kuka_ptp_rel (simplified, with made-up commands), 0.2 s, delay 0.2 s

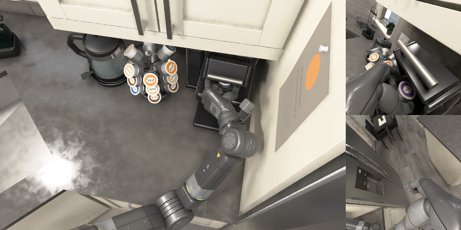R joints 141 42 -63 98 116 -99 130, 288 -83 573, 10 83 -54, 81 -39 -44, 96, tips 15 -12 123, 21 106 124, 4 106 125, -13 107 122, -28 104 102. L joints 55 29 32 78 -75 -87 114, 338 768 283, 21 89 -41, 97 -23 -1, 34, tips 15 -13 124, 15 -80 125, 6 -44 72, -10 -41 63, -21 -39 57. Torso joints 333. Camera 318 301 1161, -11 35 -93, 98 19 -5

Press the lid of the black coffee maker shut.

L: PTP_REL {A1 -0.29, A2 -0.76, A3 -0.27, A4 1.52, A5 -0.38, A6 -0.71, A7 -0.74}
L: GRIP(34.3)
L: SET_ring({ring_x 0.0, ring_y 0.9, ring_z 1.0})
